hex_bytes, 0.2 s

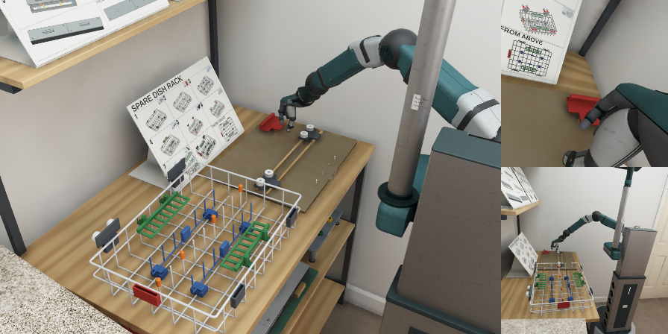R 121 909 1507, -14 99 -5, -39 -1 92, 21, tips 15 21 124, 16 72 125, 6 43 74. Base. Camera 998, 0 58 81, 100 0 0

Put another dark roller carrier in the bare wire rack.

5F67F681A8027F88AFC6B800800800800800800800800800800800800
